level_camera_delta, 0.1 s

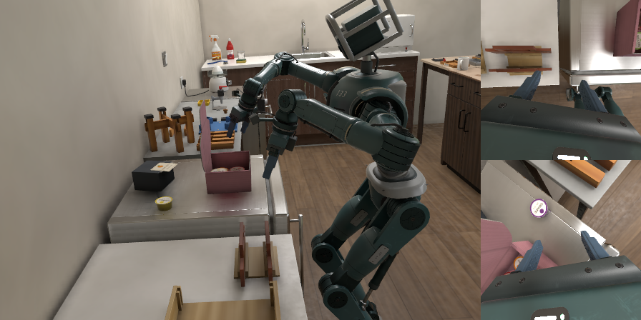R -51 489 1630, -37 89 26, 65 5 76, 75. L 52 448 1108, -33 94 8, 25 0 97, 75. Base. Camera 671, -3 35 94, 100 7 0

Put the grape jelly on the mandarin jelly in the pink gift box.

R468518522504474508500 L500500500 B500500500
